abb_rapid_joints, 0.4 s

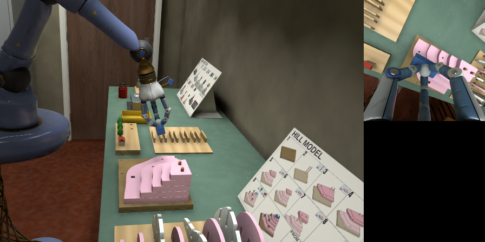R joints 36 24 28 107 -16 37 91, 551 -104 203, 28 -3 -96, -2 -100 3, 18, tips 0 -16 146, 15 9 146, -15 8 146. Torso joints 596. Base. Camera 389 -1132 617, 22 90 -36, 98 -20 9
MoveAbsJ [35.6,23.6,27.9,106.9,-15.8,36.7,91.0], vmax, fine, tool0;
g_MoveTo 17.8;
Set_thumb [0.0,-16.1,146.2];
Set_index [15.3,9.3,146.1];
Set_middle [-14.6,8.0,146.4];
Set_torso [595.8];
Set_base [0.0,0.0,0.0];

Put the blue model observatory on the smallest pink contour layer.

MoveAbsJ [40.6,36.2,27.6,83.9,-17.3,55.2,80.6], vmax, fine, tool0;
g_MoveTo 3.1;
Set_thumb [0.0,-5.2,141.1];
Set_index [2.7,1.6,139.2];
Set_middle [-1.9,0.8,139.5];
Set_base [0.0,-0.1,0.0];
